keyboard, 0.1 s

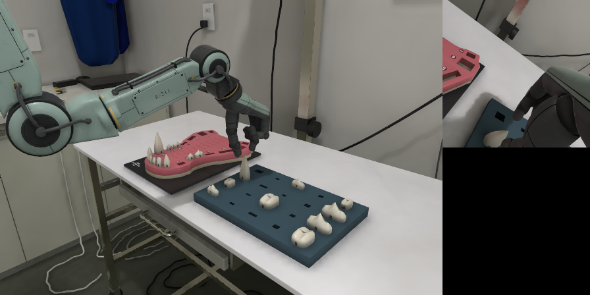R 54 334 816, 0 100 0, 77 0 64, 17, tips 19 30 149, 20 82 150, 8 52 89, -13 48 80. Camera 1209, -1 38 93, 100 3 0

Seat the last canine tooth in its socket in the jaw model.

> f6
